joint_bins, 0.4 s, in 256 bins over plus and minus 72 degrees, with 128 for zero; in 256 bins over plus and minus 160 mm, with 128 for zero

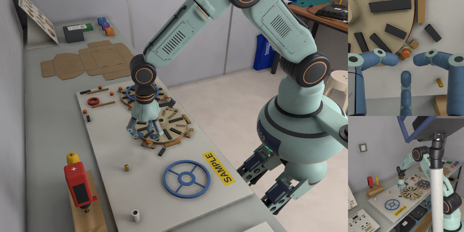R joints 6 30 95 2 45 -67, 505 -54 60, 1 0 -100, 50 87 1, 27, tips 0 -22 132, 18 10 132, -18 11 132. Torso joints 224. Base. Camera 644 650 678, -25 -76 -60, -95 32 0

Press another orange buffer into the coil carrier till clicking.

128 125 127 128 132 128 48 128 128 128 128 128 128 128 128 128 128 128 128 128
